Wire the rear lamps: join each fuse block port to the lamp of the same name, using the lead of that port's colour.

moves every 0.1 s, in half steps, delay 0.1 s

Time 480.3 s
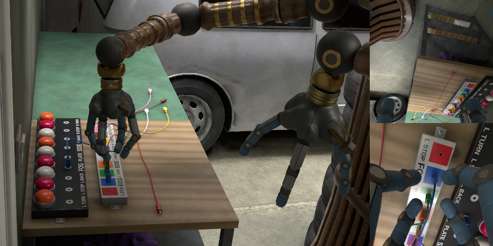C525 R469686603509598480406515531047t500467679i534500679m500534679r466500679e514618709 L571643512491598519465515407195t500610679i610500679m500390679r390500679e670571451

R583458505479510489500e531528560
R594480504477512489500e540542562
R594498504477512489500e549558560
R585528504477510489500e557574550
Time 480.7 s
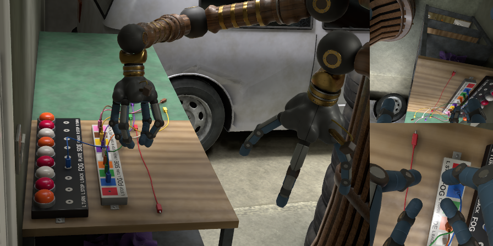C525 R488681603513592463411527536047t500467679i534500679m500534679r466500679e523626723 L571643512491598519465515407195t500610679i610500679m500390679r390500679e670571451

R571556504477510489500e568586543
R546576503475510490500e574592534
R524584505475510492500
R510578506478510493500
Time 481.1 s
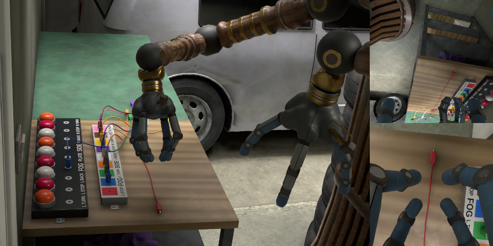C525 R498695603515583446416539537047t500467679i534500679m500534679r466500679e538645731 L571643512491598519465515407195t500610679i610500679m500390679r390500679e670571451

R505562505478510493500
R503542503483508496500
R502524501489506498500
R502510501
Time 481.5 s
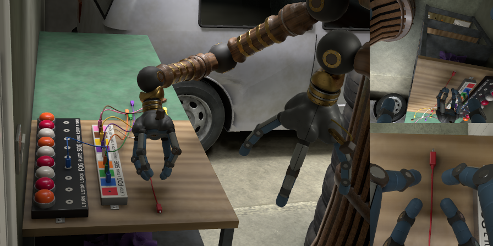C525 R498705602515575435419547536047t500467679i534500679m500534679r466500679e550657732 L571643512491598519465515407195t500610679i610500679m500390679r390500679e670571451

R501502504498500500500
hold
hold
R509510469498502499500t500504500i498500500m500497500r502500500e489506480
